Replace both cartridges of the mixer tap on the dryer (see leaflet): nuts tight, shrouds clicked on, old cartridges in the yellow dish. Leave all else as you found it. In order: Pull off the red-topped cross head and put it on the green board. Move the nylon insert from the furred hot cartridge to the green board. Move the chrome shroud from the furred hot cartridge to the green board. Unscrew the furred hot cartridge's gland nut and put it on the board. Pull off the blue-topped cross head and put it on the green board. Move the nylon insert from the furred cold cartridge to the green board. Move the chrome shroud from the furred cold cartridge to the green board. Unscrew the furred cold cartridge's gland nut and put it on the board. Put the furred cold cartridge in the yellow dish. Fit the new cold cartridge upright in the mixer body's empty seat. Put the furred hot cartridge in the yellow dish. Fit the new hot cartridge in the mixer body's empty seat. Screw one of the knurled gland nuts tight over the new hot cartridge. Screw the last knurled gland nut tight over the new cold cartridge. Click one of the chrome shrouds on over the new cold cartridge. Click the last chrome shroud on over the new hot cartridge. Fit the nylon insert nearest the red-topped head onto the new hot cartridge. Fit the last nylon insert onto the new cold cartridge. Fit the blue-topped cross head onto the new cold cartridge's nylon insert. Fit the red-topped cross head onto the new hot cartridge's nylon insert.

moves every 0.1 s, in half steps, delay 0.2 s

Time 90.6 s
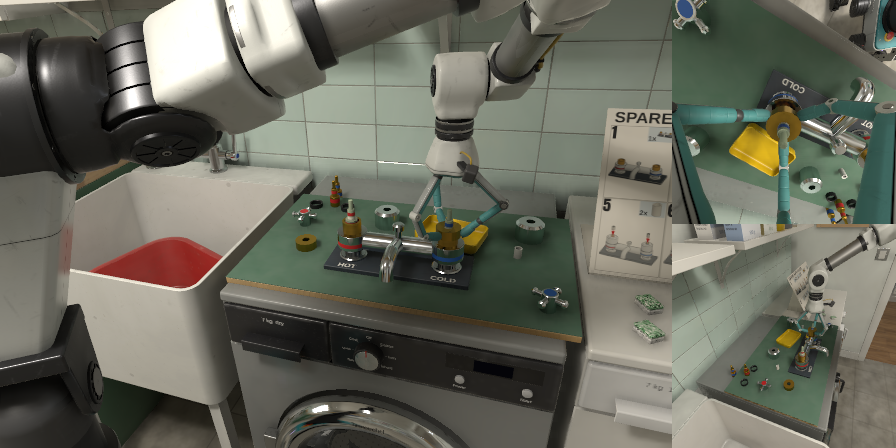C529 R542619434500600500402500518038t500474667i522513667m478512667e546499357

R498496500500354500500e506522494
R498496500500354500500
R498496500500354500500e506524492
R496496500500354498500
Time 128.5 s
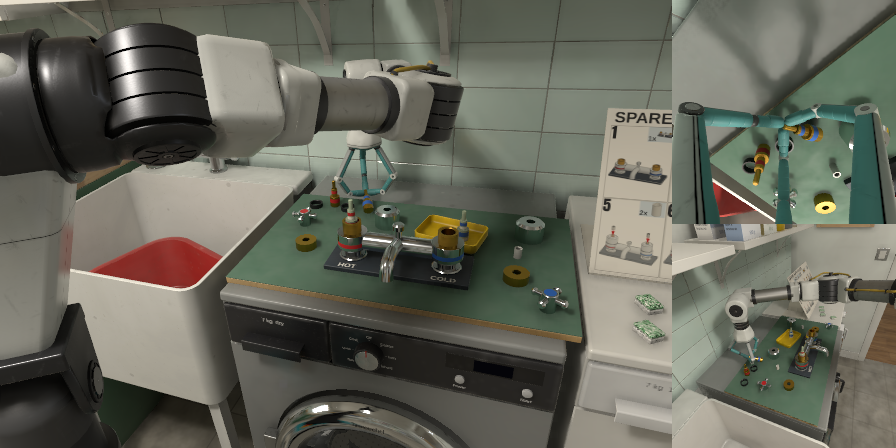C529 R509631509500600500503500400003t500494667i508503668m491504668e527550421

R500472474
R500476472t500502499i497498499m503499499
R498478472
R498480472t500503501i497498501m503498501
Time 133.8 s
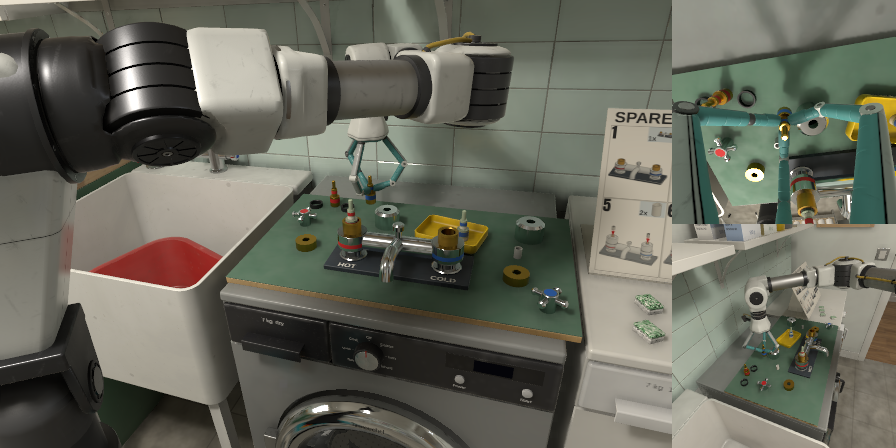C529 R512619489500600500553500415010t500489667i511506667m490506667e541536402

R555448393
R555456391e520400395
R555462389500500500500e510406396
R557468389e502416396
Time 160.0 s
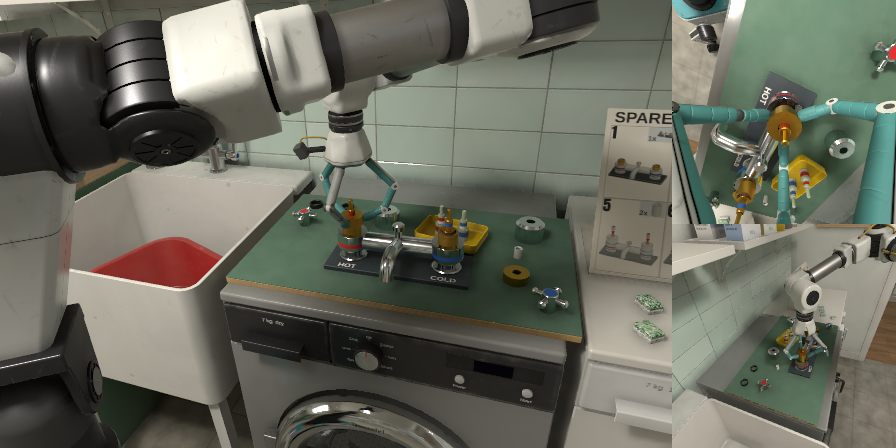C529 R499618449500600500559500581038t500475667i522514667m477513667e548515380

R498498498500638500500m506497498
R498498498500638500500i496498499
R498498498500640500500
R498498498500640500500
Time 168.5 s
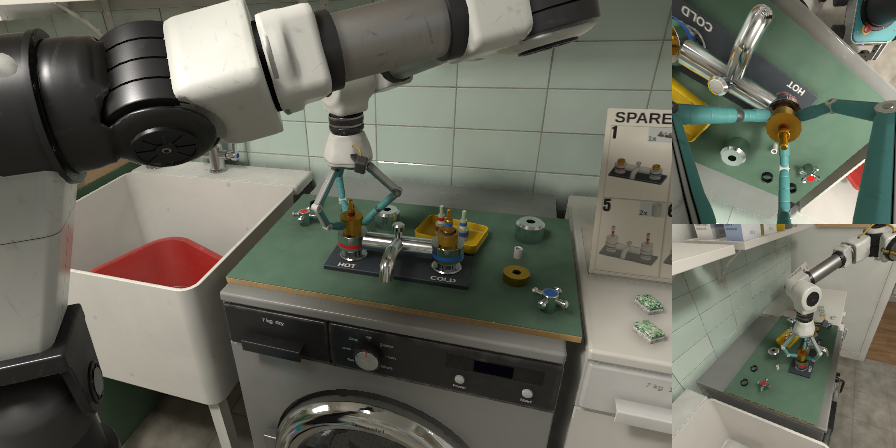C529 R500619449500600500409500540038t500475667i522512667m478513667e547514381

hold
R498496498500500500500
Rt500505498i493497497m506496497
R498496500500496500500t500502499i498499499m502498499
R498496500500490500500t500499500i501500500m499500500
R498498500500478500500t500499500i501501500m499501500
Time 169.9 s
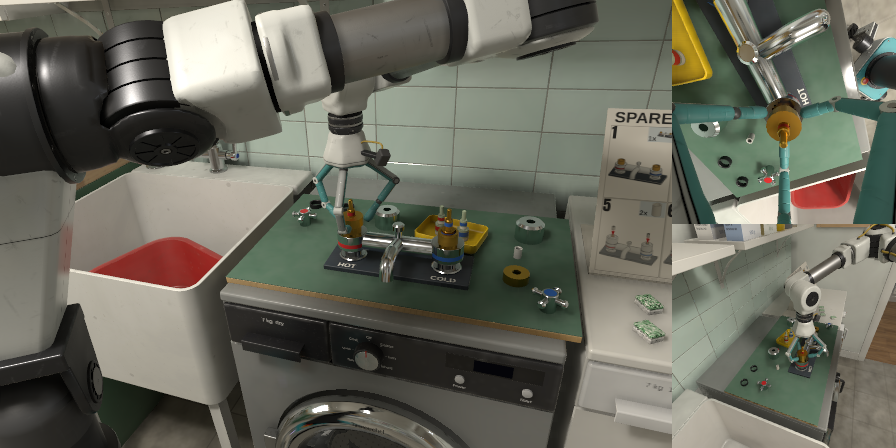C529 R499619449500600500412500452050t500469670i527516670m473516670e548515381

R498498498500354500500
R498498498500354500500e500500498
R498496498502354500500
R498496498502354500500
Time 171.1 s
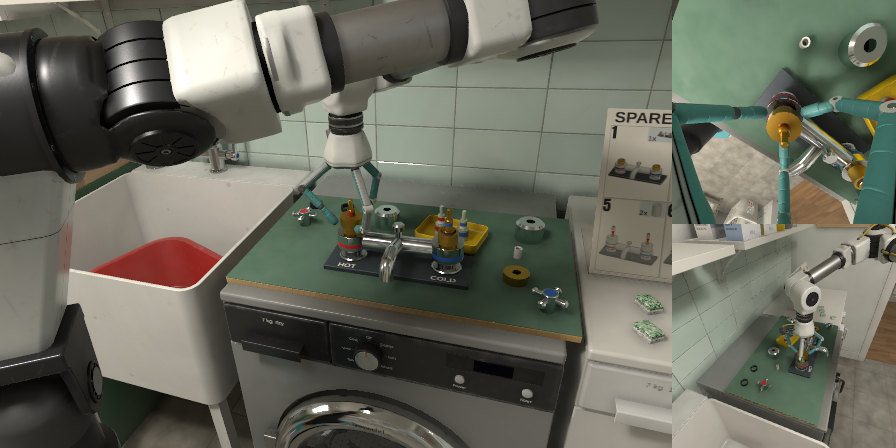C529 R499619449500600500600500505050t500469670i527516670m473516670e548515381

R498496498500354500500
R498496498500354500500
R498498498500362500500e502504494
R498498496500404500500
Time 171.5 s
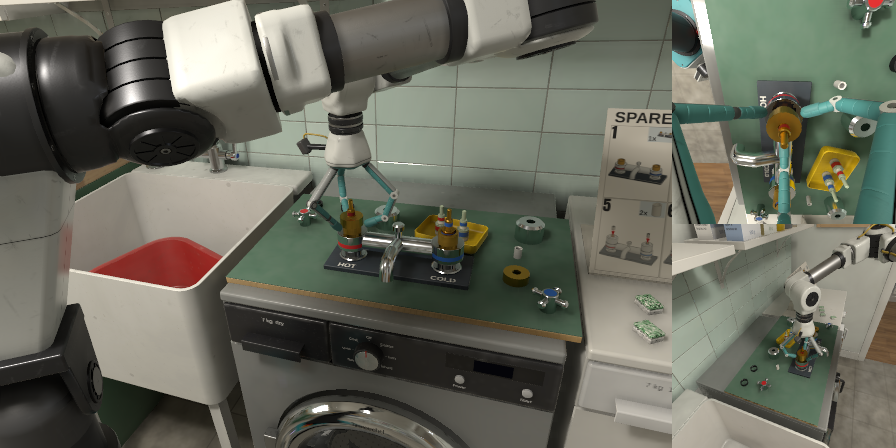C529 R500619449500600500558500582050t500469670i527516670m473516670e547515381

hold
R498498498500486500500
hold
hold
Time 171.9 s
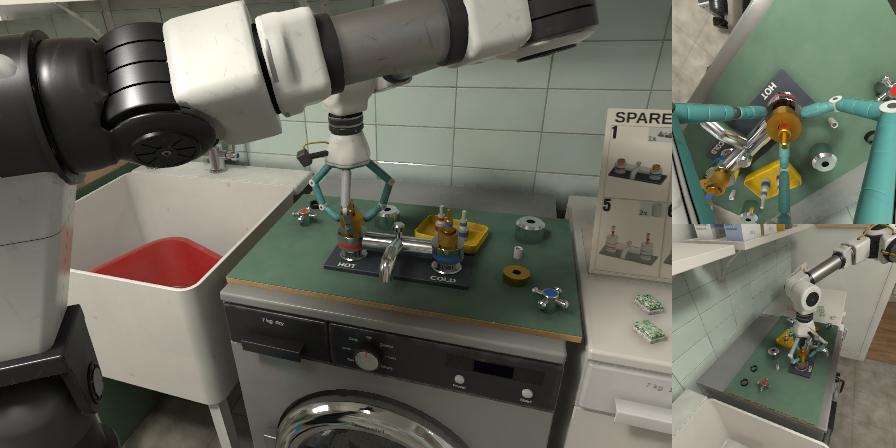C529 R500619449500600500508500600050t500469670i527516670m473516670e548516380

R498496498500502500500t500503497i498498497m502498497
R496496498500504500500t500505497i496497497m504497497
R496496498500508500500
R496498498502512500500t500505500i496498500m504498500
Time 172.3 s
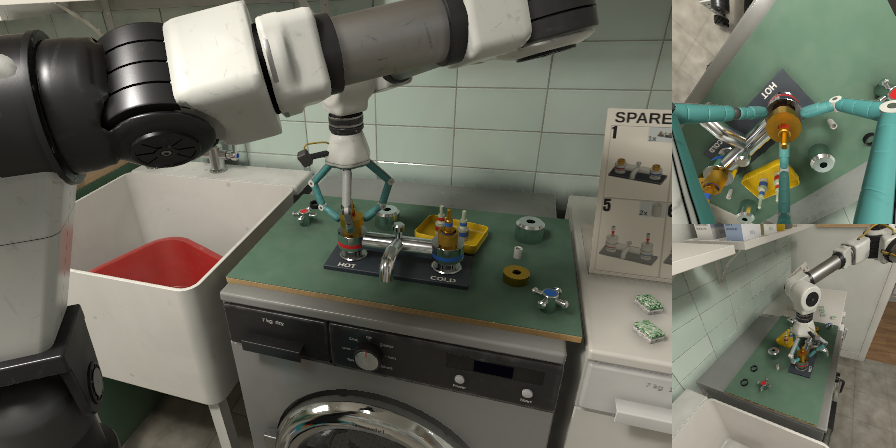C529 R500619449500600500509500600045t500472668i525514668m475514668e548516380

R498498498502520500500t500501500i496498500m501500500
R498498498500536500500i499500500
R498498498500574500500t500503498i497499498m504497498
R498498498500610500500t500506497i494497497m507494496
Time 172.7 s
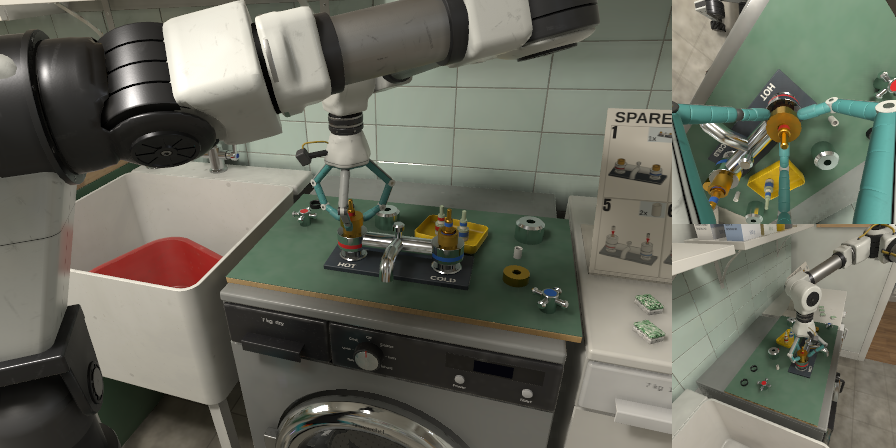C529 R499619449500600500521500598041t500473668i523513668m476515668e548515380

R498496498500634500500t500506497i494497497
R498496498500642500500t500506497i493497497m507495496
R498496498500646500500t500507497i493496496m507494496
R498496498500646500500i492496496m508494496e502504496
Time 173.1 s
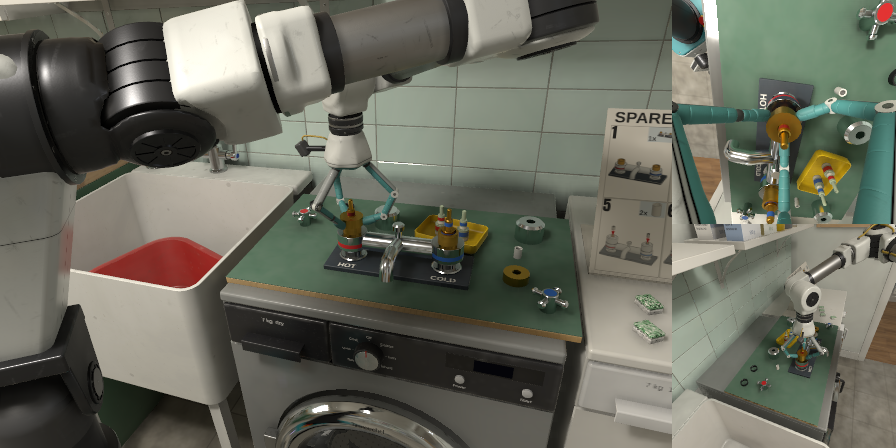C529 R499619449500600500581500558038t500475667i522512667m478514667e547515381

R498496496500646500500
R496496496500646500500
R496496496500646500500
R496496498500646500500
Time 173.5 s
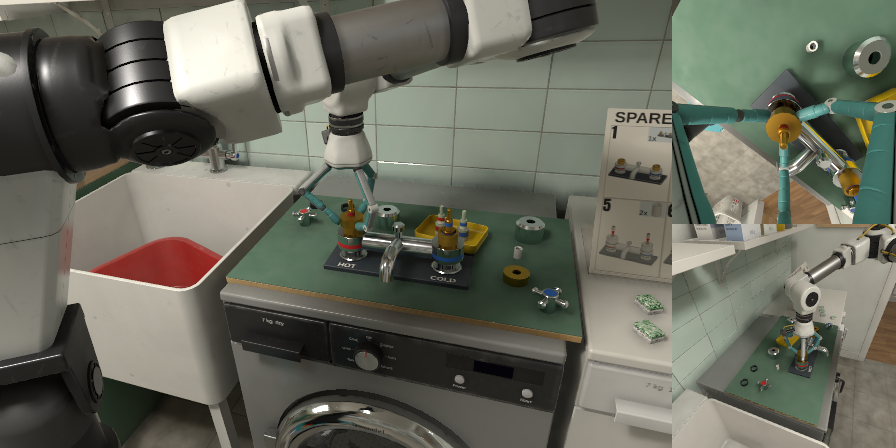C529 R500619449500600500596500472038t500475667i522512667m478514667e548515381

R496496498500646500500
R496496498500646498500
R496496498500646498500
R496496498500646500500e500504498
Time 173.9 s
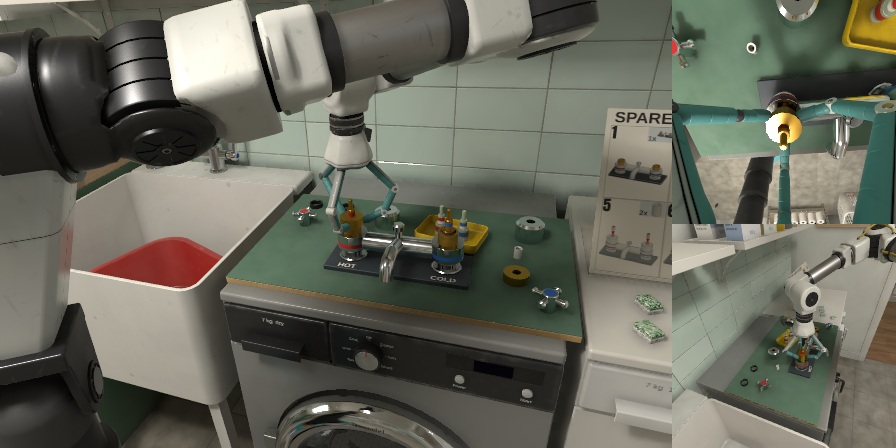C529 R500619449500600500538500408038t500475667i522512667m478514667e548515381

R496496498502646500500
R496496498500646500500
R496496498500646500500
R496496498500646500500m507493496
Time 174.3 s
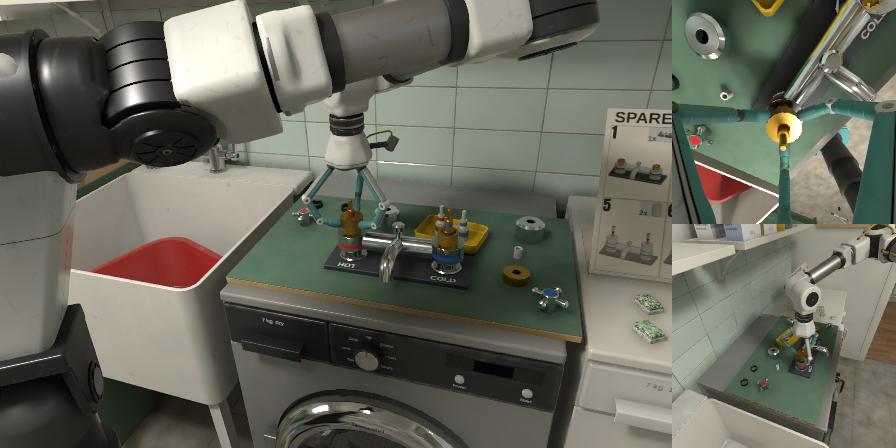C529 R500619449500600500451500413038t500475667i522512667m478514667e548515380

R496496498500646500500
R496496500500646500500
R496496500500646500500e500504500
R496496500500638500500
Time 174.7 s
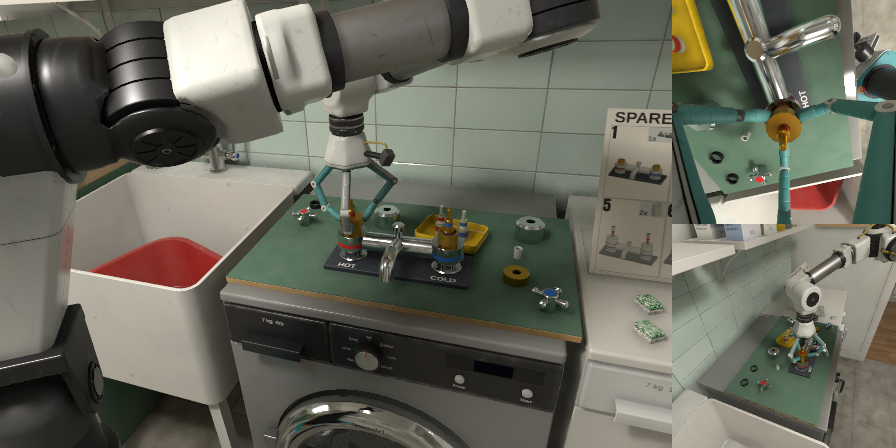C529 R500619449500600500401500484038t500475667i522512667m478513667e547514381

R496496500500596500500
hold
hold
hold
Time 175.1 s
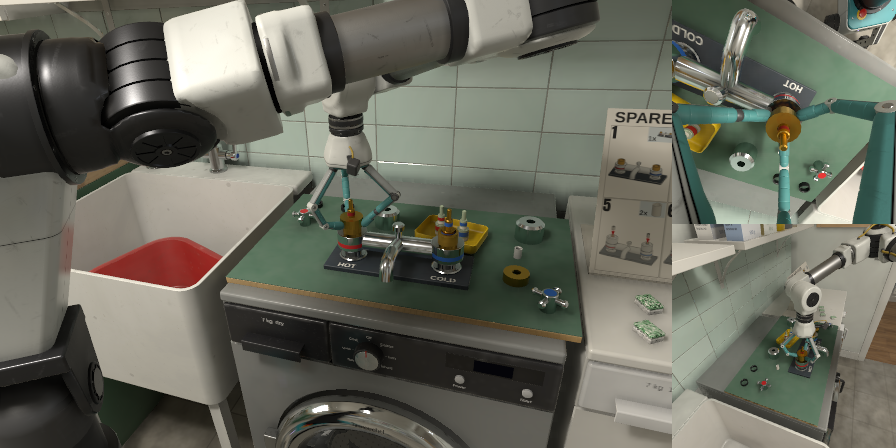C529 R499619449500600500411500546038t500474667i522512667m478513667e547515381

hold
R498496498500496500500t500505498i494497498m505495497
R498496498500490500500t500502499i498499499m502498499
R498496498500478500500t500499500i501500500m500501500
R498496498500460498500t500499500i501501500m499501500
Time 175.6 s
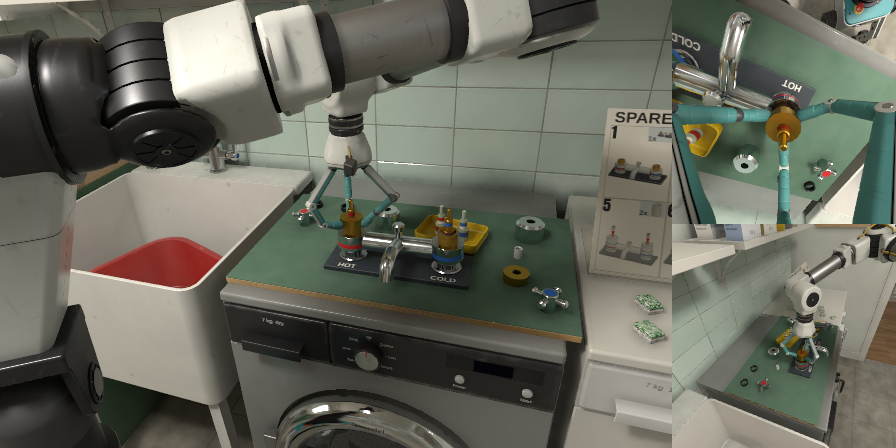C529 R499619449500600500411500545038t500474667i522512667m477513667e547515381

R498496498500424498500t500498500i502501500m499501500
R498496498500388500500t500498500i502501500m498501500
R498498498500364500500t500497504i503501501m497502502
R498498498500356500500
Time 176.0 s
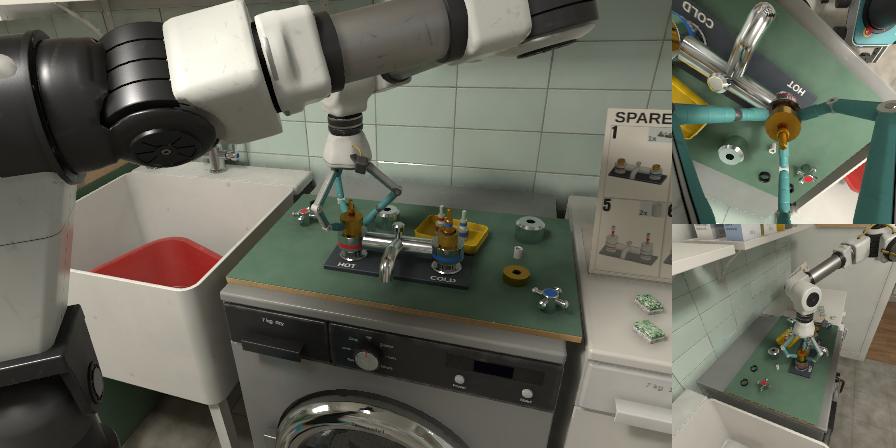C529 R499619449500600500400500505043t500471667i524513667m476514667e547515381

R498498498500354498500t500499502i502502503m498501502e502508498
R498496498500354498500
R498496498500354500500i501501502
R498498498500354500500t500499500
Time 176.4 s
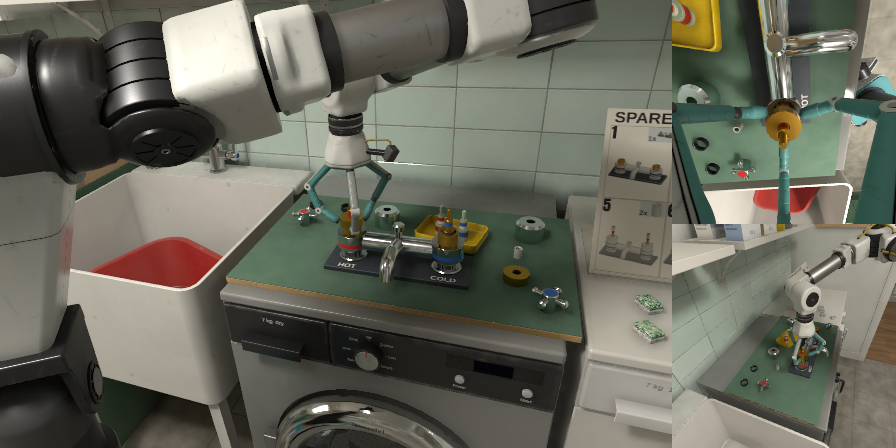C529 R499619449500600500433500426049t500469670i527515670m473515670e548515381

R498498498500356500500
R498498498500356500500
R498498498500354500500
R498498498500354500500
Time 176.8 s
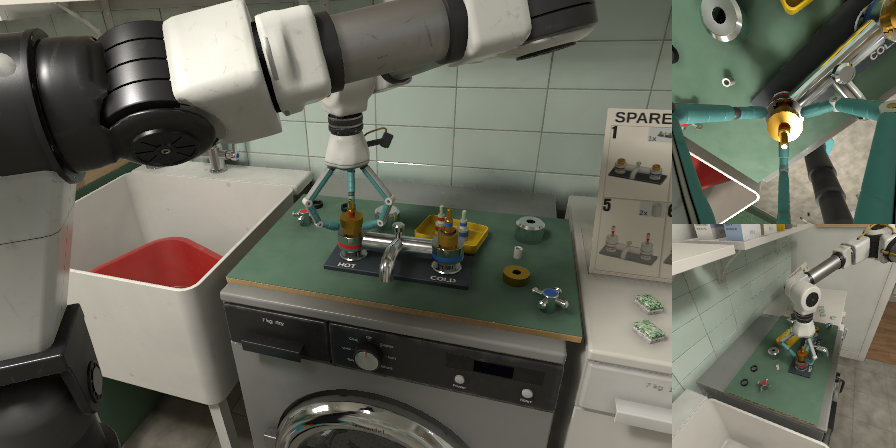C529 R499619449500600500516500401050t500469670i527516670m473515670e548515381

R498496498500354500500
R498496498500354500500e502500494
R498496496500354500500
R498498496500354500500
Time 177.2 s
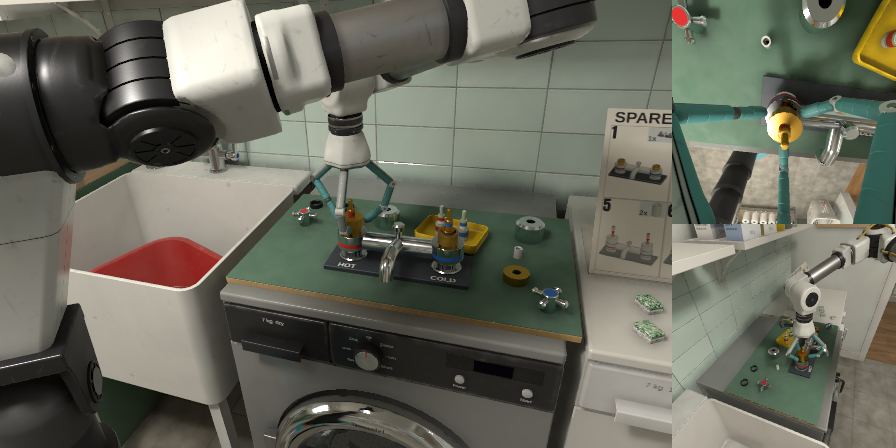C529 R499619449500600500587500451050t500469670i527516670m473515670e547515381

R498498498500354500500
R498498498500356500500
R498498498500356500500e502500494
R498498498500354500500
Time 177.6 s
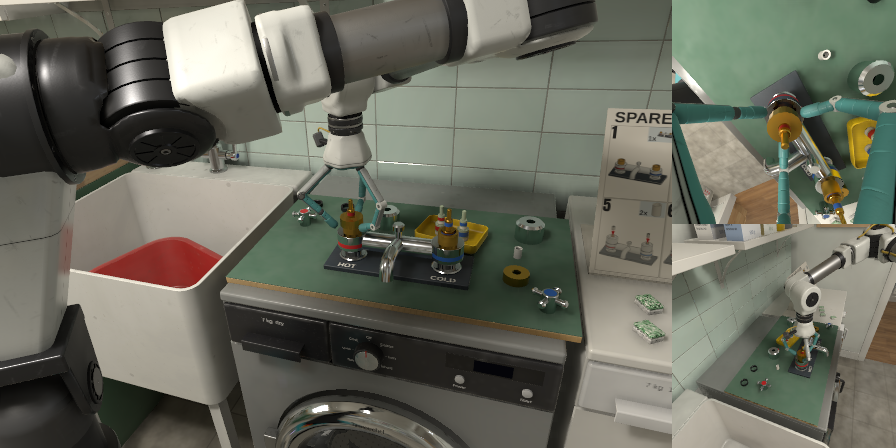C529 R499619449500600500592500538050t500469670i527516670m473515670e547515381

R498496498500354500500
R498496498500362500500
R498496498500404500500
R498498498500452500500
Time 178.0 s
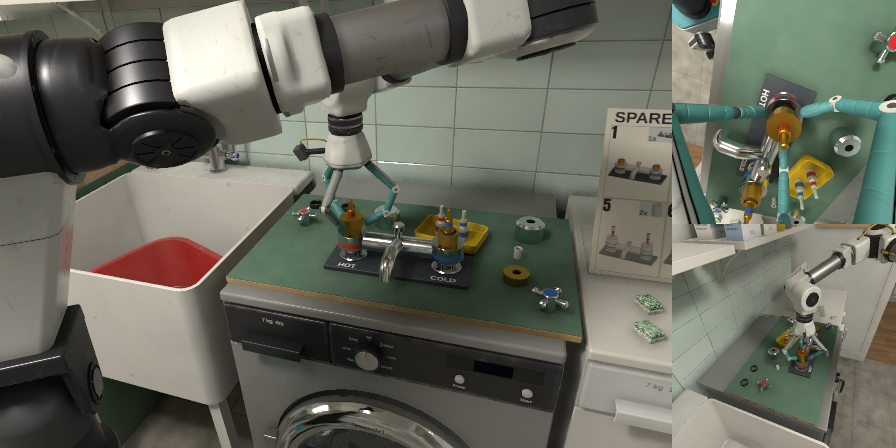C529 R499619449500600500529500596050t500469670i527516670m473515670e547515381

hold
hold
hold
R498498496500502500500t500503497i498499497m502499498
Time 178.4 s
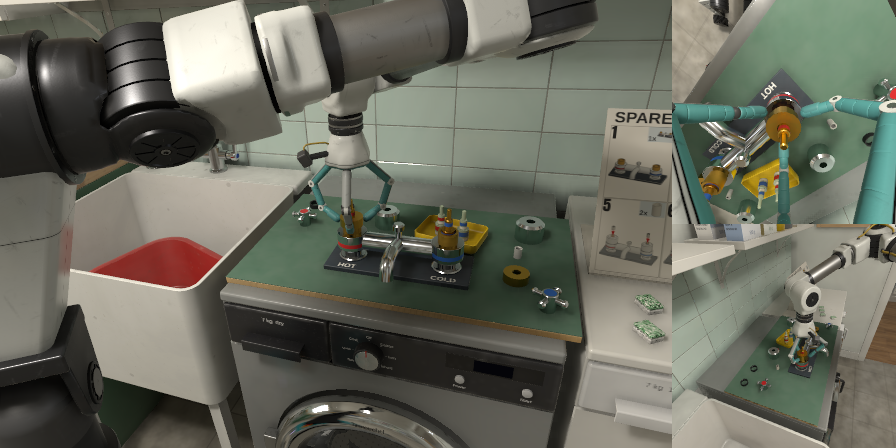C529 R499619449500600500508500600050t500469670i527516670m473515670e547515381

R498498496500504500500t500505497i496498497m504498498
R498496496500508500500i496498498m504498498
R498496498500512500500t500505500i496498500m503498500
R498496498500520500500t500501500i496497500m501500499
R498498498500536500500t500504498i495497497m506496497
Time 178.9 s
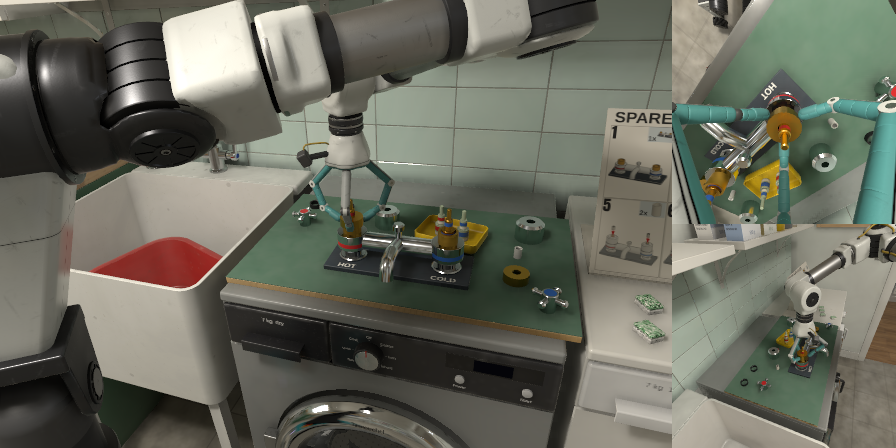C529 R500619449500600500512500599042t500473668i523514668m476514668e547515381

R498498498500570500500t500513492i485492491m516490491e500504500
R498498498500604500500t500517490i481490488m520488488
R498496498500628500500i481490490m518488490
R498496498500636500500i481489489m520488489
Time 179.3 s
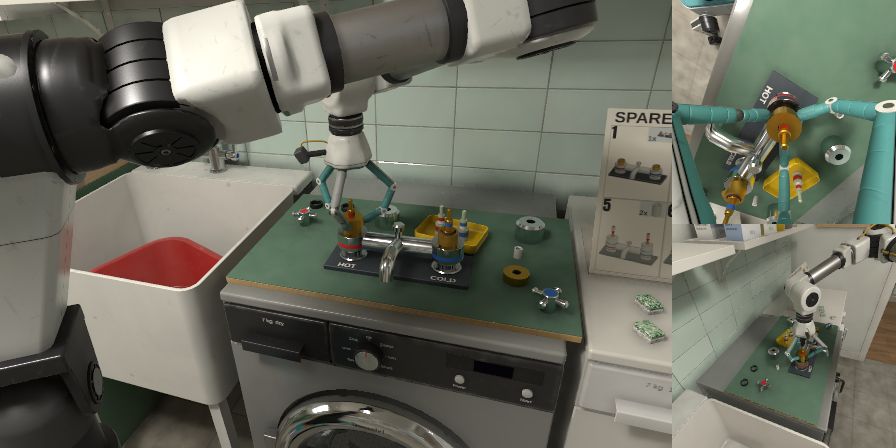C529 R500619449500600500548500588038t500475666i522513667m478513667e548515381

R498496498500638500500t500518490i478487487m522487487
R498496498500638500500t500520488i476486485m525486485e502502494
R498494498500638500500t500521488i475485485m526485485
R498494498500638500500
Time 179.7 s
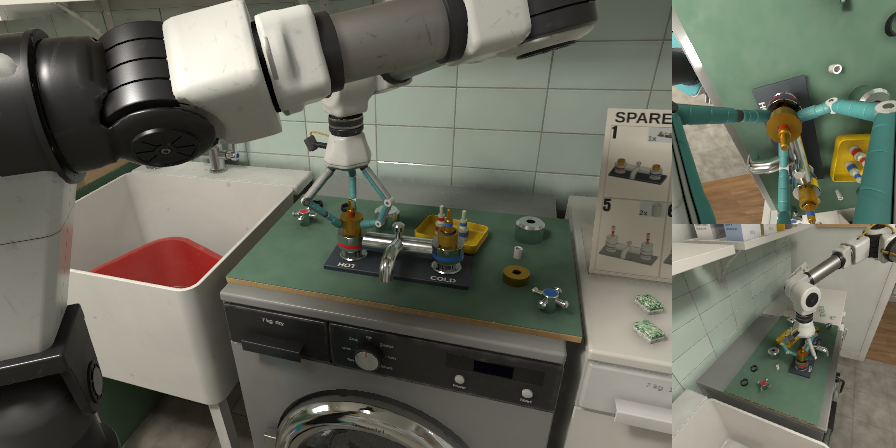C529 R500619449500600500597500523038t500476666i522513666m478513667e548515381

R498494496500638500500i475485484
R498494496500638500500
R496494496502638500500
R496494498502640500500
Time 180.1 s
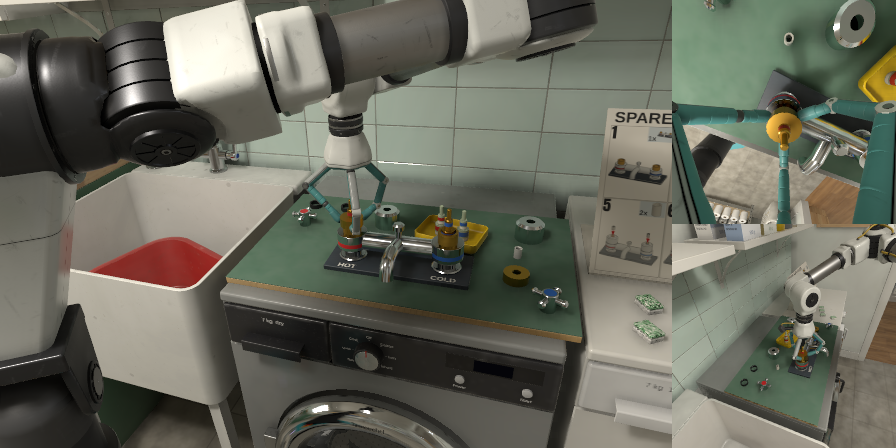C529 R500619449500600500581500442038t500476666i522513666m478513667e548515381

R496494496502640500500
R496494496500638500500e502502494
R496494496500638500500
R496494496502638500500
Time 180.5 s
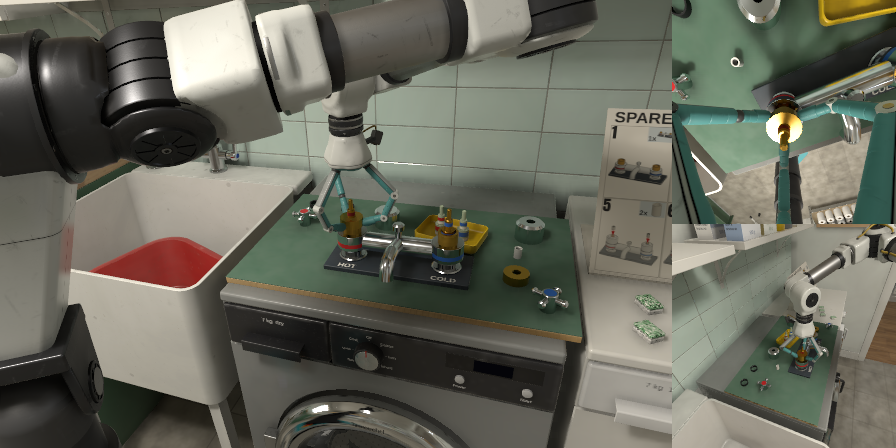C529 R500619449500600500509500400038t500476666i522513667m478513667e547515381

R496494496502638500500
R496494496502638500500
R496494498500638500500
R496494498500638498500
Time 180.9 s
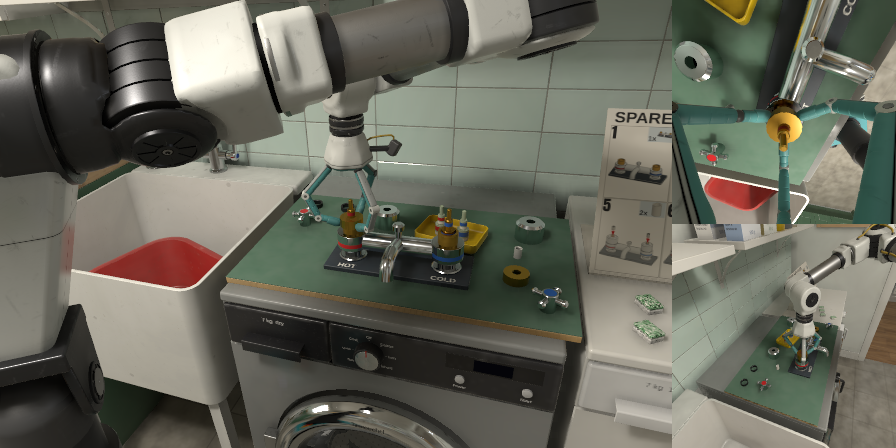C529 R500620449500600500431500427038t500476666i522513666m478513667e547515381

R496494498500638498500e502504498
R496494498500638498500
R496494498502640500500
R496494496500632500500
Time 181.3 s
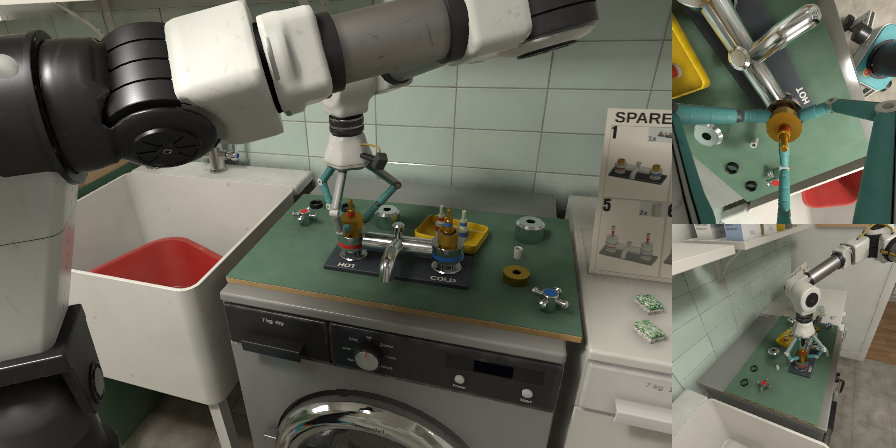C529 R500620449500600500400500504038t500476666i523512667m478513667e548515381

R496494496500592498500i472488484
R496494498500546498500t500520489i470493483m522479484
Rt500519490i469495484m520477485
hold
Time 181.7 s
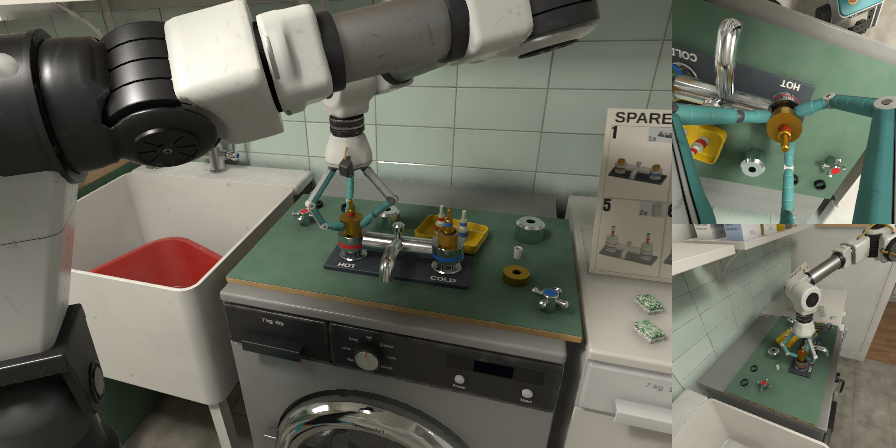C529 R500620449500600500420500560038t500476665i525506666m482519666e547515381

Ri469497484m519475485
Rt500515493i478493489m518485489
Rt500505498i491499497m506493497
R496492498t500499500i501499500m500501500
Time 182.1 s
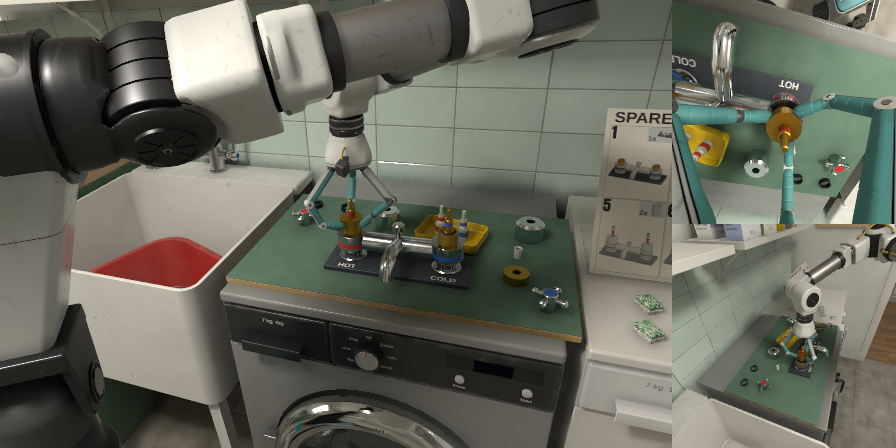C529 R500620449500600500420500560038t500476665i524507666m482518667e547515381

Ri501500500m499501500
R496494498500502500500t500499500i502501500m498501500
R498494498t500499500i502501500m498501500
R498492498t500497505i503502500m497502500
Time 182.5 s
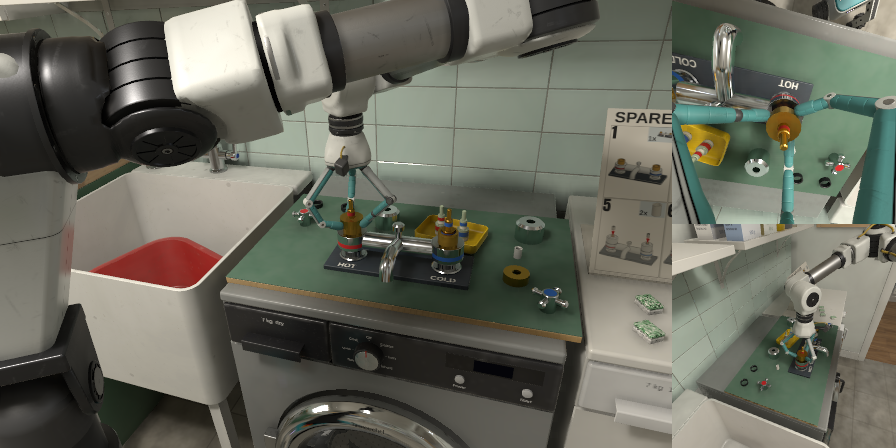C529 R499619449500600500421500561042t500473666i526507667m480520667e547514381

R498474498t500497506
R498456498
R498434496t500500499i500504503m497498503
R500424496500496500500t500500498i499505503m496496503
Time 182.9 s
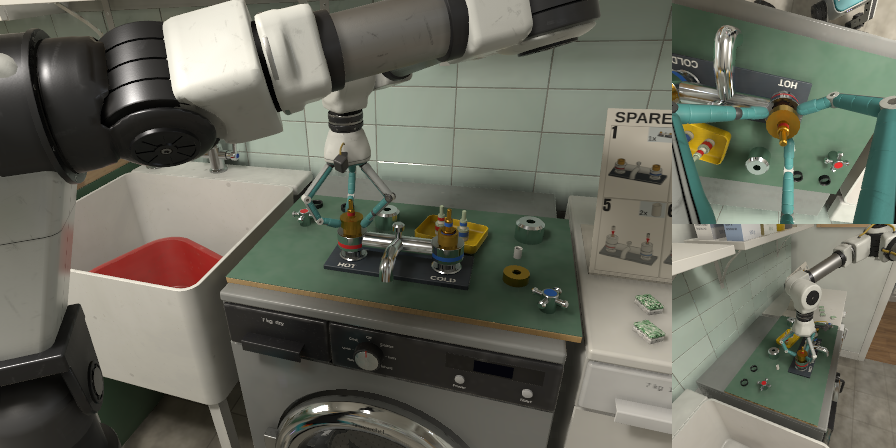C529 R499615449500600500421500561049t500470672i529509667m478522667e547513380

R510418493500486500500t500499498i499505502m497495502e502482466
R525420489500474500500i499503501m498497500e501474458
R549428481500462500500t500499500m499498500e497462444
R574438470500452500500e494452428
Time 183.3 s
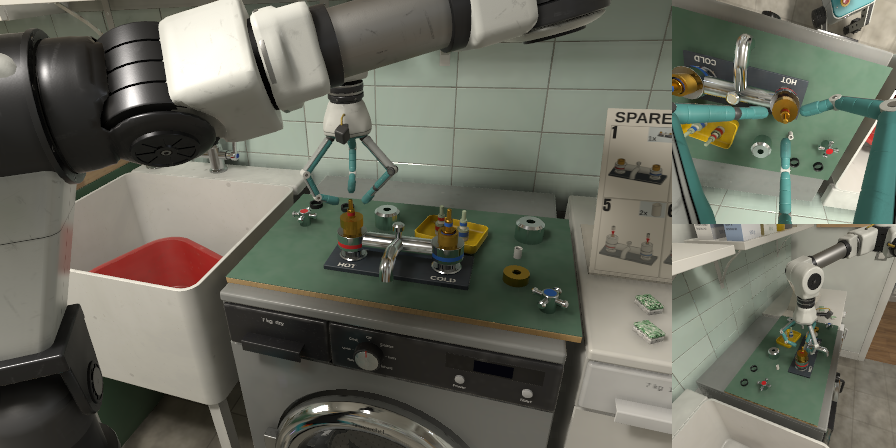C529 R501602448500600500417500555050t500469670i528515670m473517670e548510374

R597454462500440498500e493458415
R611470459500428500500i499500500
R617488457500418500500
R619500457498410500500
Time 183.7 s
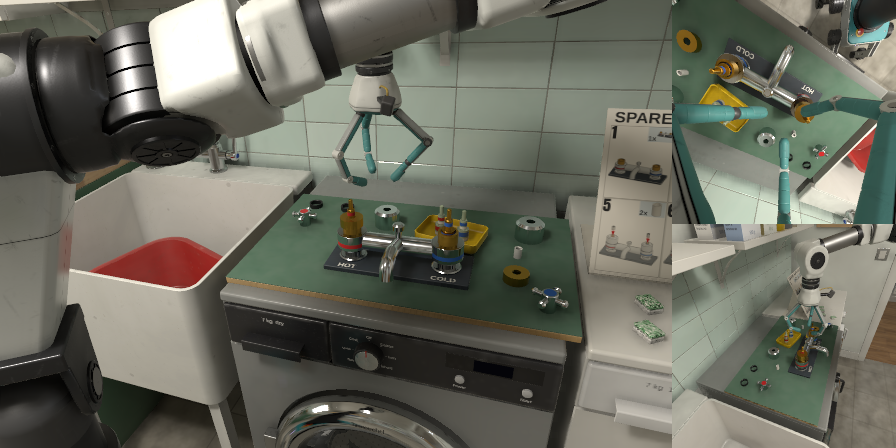C529 R517593443500600501403500523050t500469670i528515670m473516670e547502360

R615512457500404498500
R611522459500402498500e499514452
R607532458500400498500e500522460
R605542460500400498500e504528470
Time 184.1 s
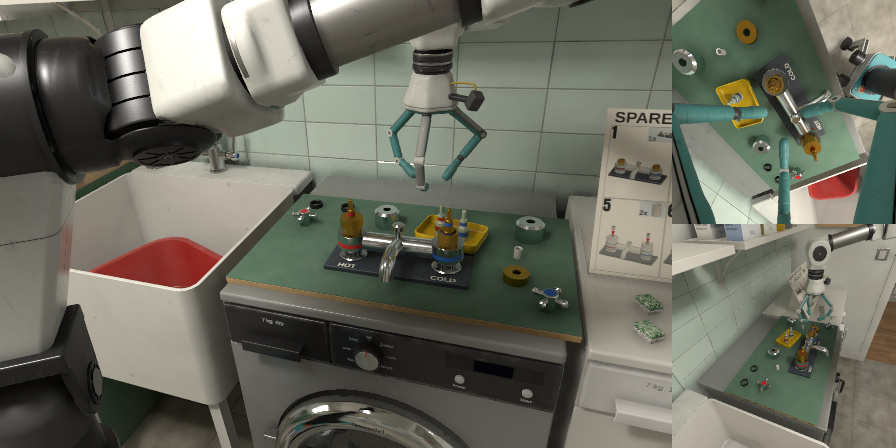C529 R538595436499600500406499467050t500469670i527515670m473516670e545500349

R600554464500402498500e505530480
R598566466500406498500e507532488
R588580467500414498500e510542501
R578590471500422498500
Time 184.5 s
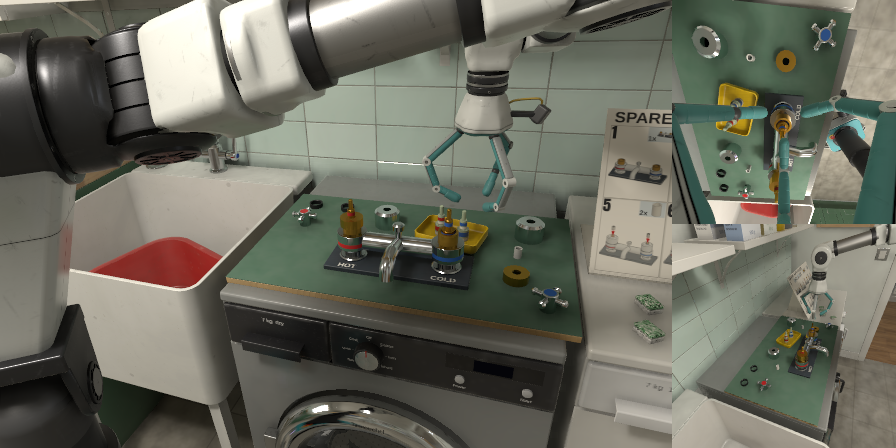C529 R557605429499600500441499420050t500469670i527515670m473516670e546505344

R559598478502434498500
R543600485502444498500
R523588489500458498500
R510568495500470498500
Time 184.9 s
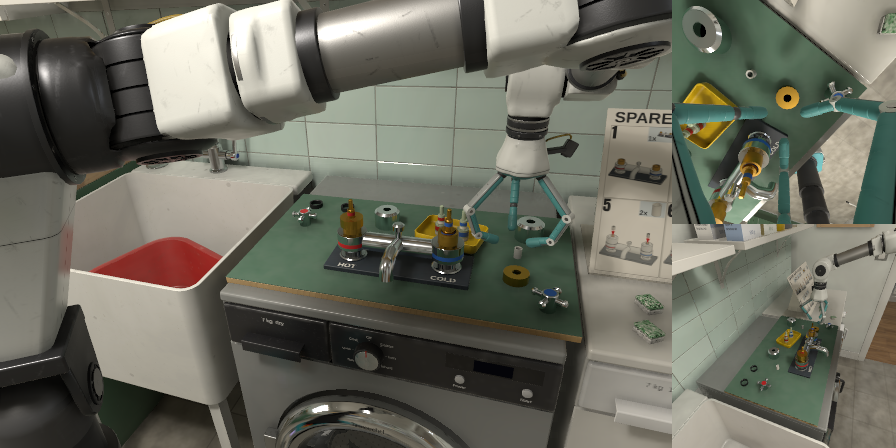C529 R569622425499600500480500402050t500469670i527515670m473516670e548512345

R502540498
hold
hold
hold
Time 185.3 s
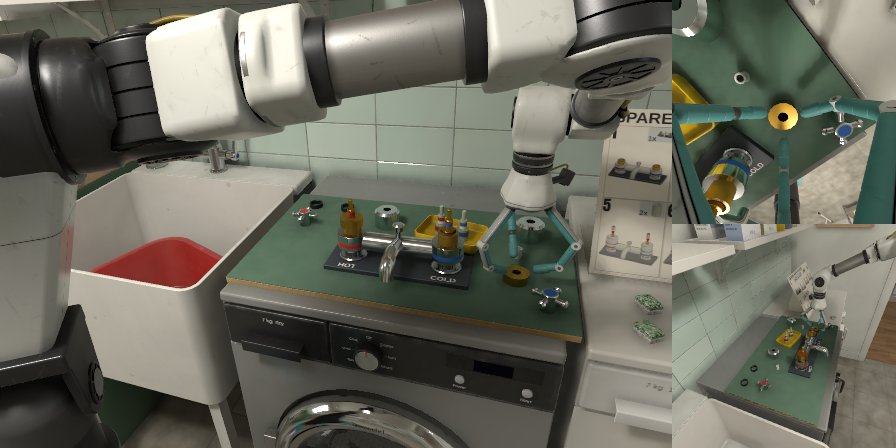C529 R571631424500600500493500400050t500469670i527515670m473516670e549515348

hold
hold
R496498500
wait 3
R496508502e504518508
R496520504
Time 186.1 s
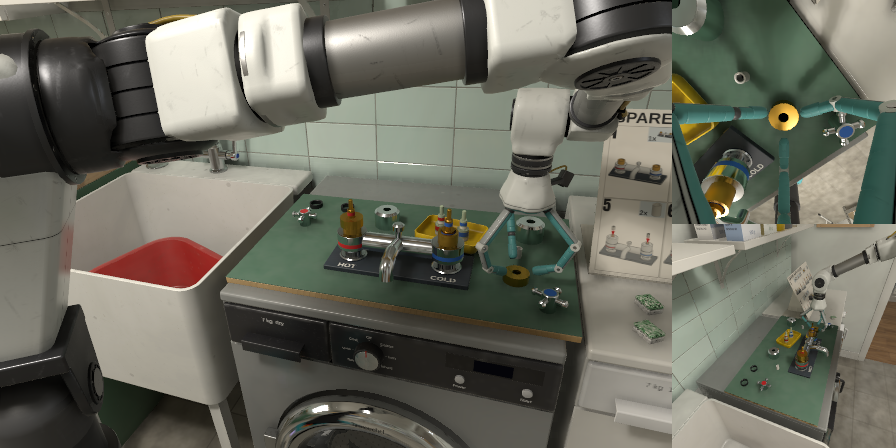C529 R571632424500600500493500400050t500469670i527515670m473516670e549515348

R498528504
R498526502
R496516500
R496506500
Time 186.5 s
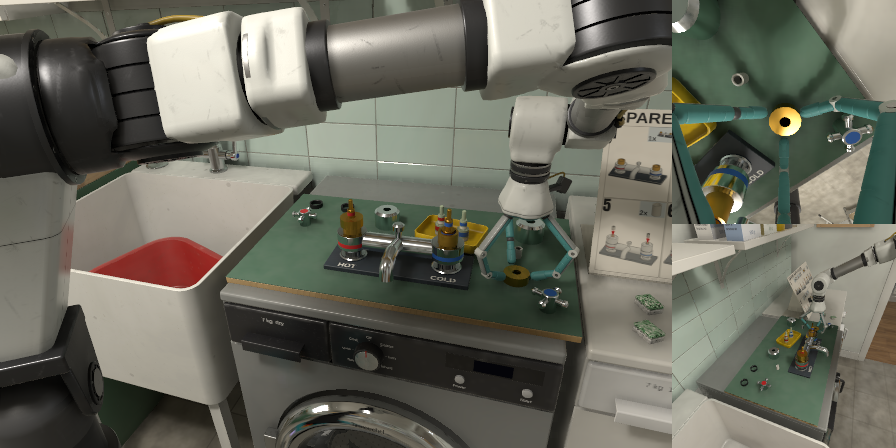C529 R571636425500600500492500400050t500469670i527515670m473516670e549517350

hold
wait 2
R498500500t500505497i496498497m504497497
R498502500
Rt500504498m504498498
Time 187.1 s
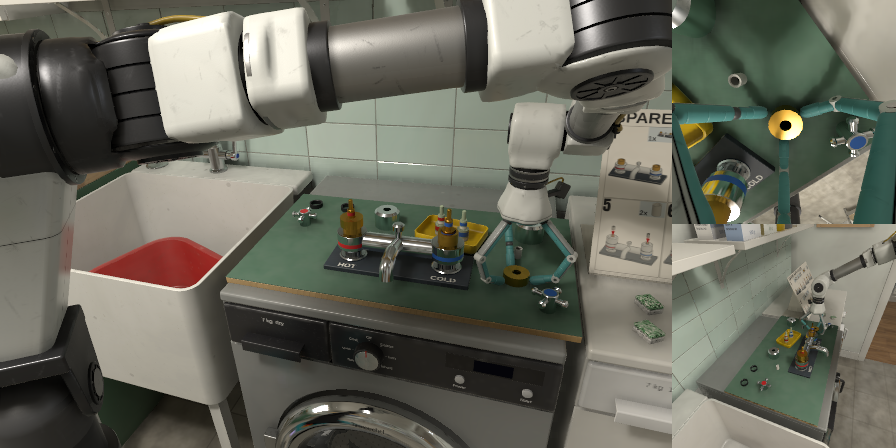C529 R570637425500600500493500400050t500469670i527515670m473516670e549518350

Rt500505500i502501500m504498500
Rm501500500
Rt500500499i498499499
R498498498t500503497i492495496m506496496
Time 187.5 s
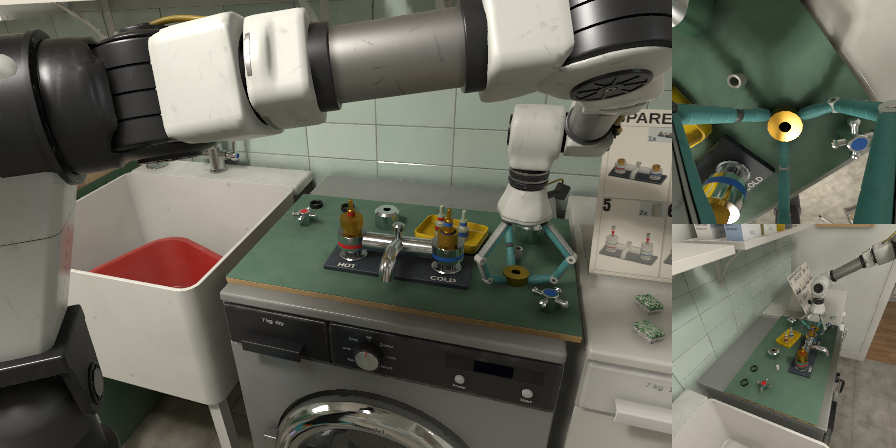C529 R570638425500600500493500400041t500476668i526515668m477514668e549518351

Rt500508495i486492494m512492494
Rt500511495i486493494m514492493
Rt500512494i486493494m515492493
R496486500500492500500t500507497i491495497m510495496
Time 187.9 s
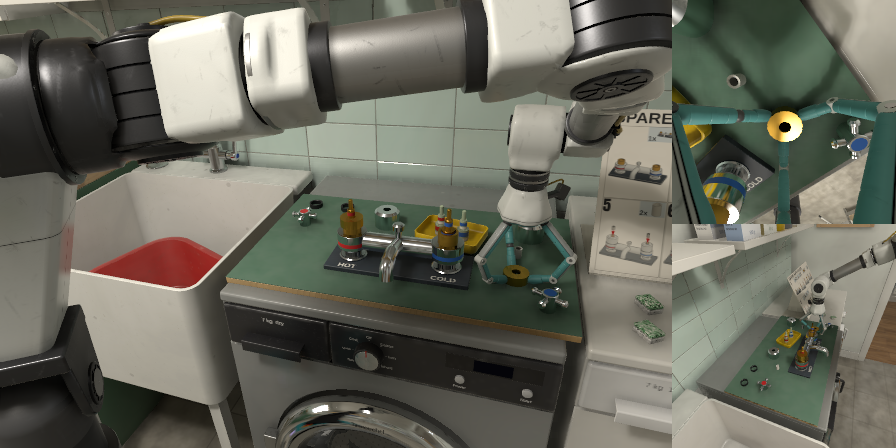C529 R571638425500600500493500400038t500476666i523513667m478512667e549518351

R496468500500480500500i491494496
R494444500500458500500
R488426501500432500500
R480420505500412500500t500507497i490494495m511494495e495494476
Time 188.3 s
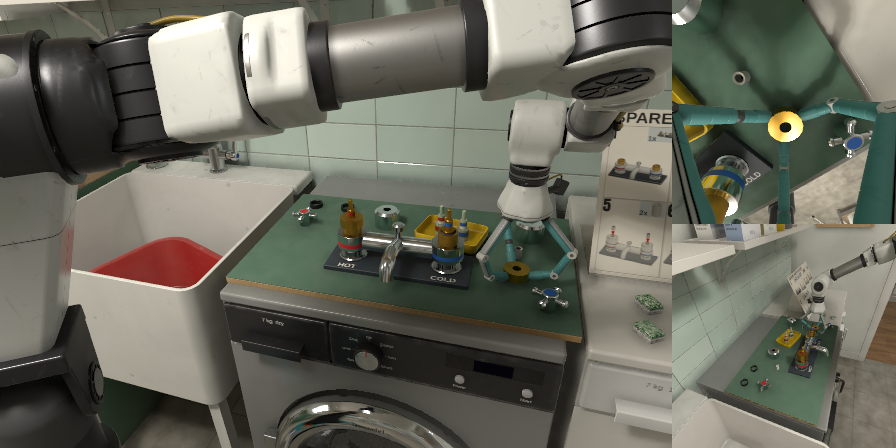C529 R570634425500600500504500400038t500476666i523513667m478513667e549516349

R476424507500402500500t500508496i488493494m512493494e497500482
R474432506500398500500t500510495i486492493m513492493e499504488
R472442506500396500500m514491493e498500492
R469448508500396500500e500502498
